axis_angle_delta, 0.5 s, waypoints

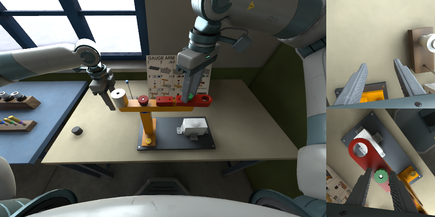R 428 -95 285, 0 0 -100, -68 73 1, 38. L 520 258 142, 0 0 -100, 100 1 0, 57. Base. Head 0 50. Camera 132 1 564, 64 0 -77, 0 -100 0

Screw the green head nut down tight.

right position: 0.0 0.1 0.0; rotation: -0.01 -0.05 -1.00 9.1; gripper: 0.0
left position: -0.1 0.1 0.0; rotation: -0.69 0.44 0.58 0.2; gripper: 5.8
base: 0.0 0.0 0.0
head: -0.1 0.0
